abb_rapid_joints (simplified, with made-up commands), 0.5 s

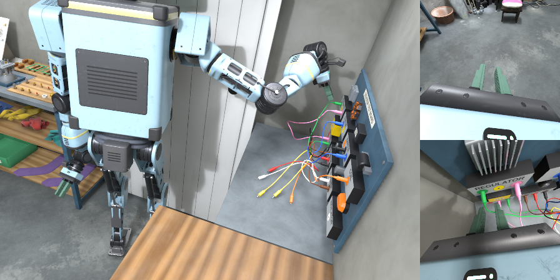R joints -26 60 68 91 29 -102 60, 137 -836 1083, -13 -55 -82, -98 22 1, 22. L joints 18 13 -117 27 92 -58 -1, -120 326 504, -80 26 -55, 42 89 -19, 22. Torso joints 511. Base. Camera -1047 -377 1598, 82 2 -58, 10 -99 11
T_ROB_R: MoveAbsJ [-26.0,59.6,68.5,90.7,29.2,-102.5,59.9], v10, fine, tool0;
T_ROB_R: g_MoveTo 22.1;
T_ROB_L: MoveAbsJ [18.2,13.3,-117.1,26.7,91.8,-58.0,-0.5], v10, fine, tool0;
T_ROB_L: g_MoveTo 22.0;
Set_torso [510.7];
Set_base [0.0,0.0,0.0];

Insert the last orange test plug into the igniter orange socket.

T_ROB_R: MoveAbsJ [-35.4,39.0,76.1,124.8,25.5,-111.4,64.4], v300, fine, tool0;
T_ROB_R: g_MoveTo 34.1;
